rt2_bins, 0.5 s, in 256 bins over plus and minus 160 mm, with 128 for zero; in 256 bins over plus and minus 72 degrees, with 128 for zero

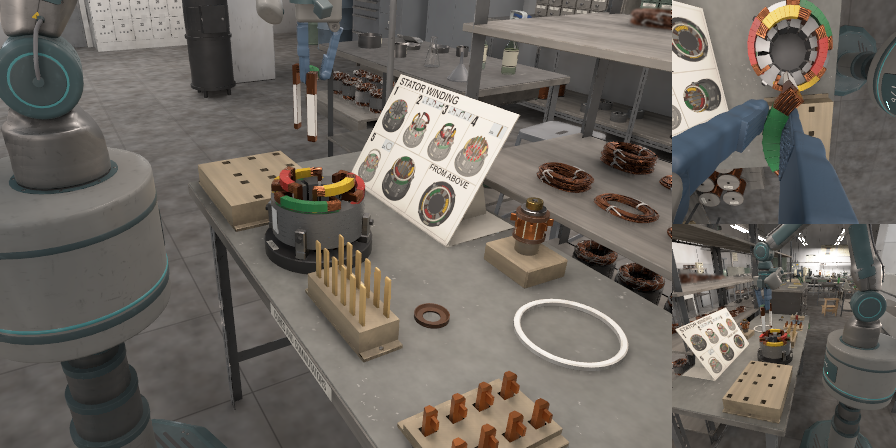R 454 -184 336, -1 1 -100, -76 65 1, 19. Base. Camera -292 -941 567, 65 60 -46, 68 -74 0

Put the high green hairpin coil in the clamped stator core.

0 134 92 105 129 128 205 255 128 128 128
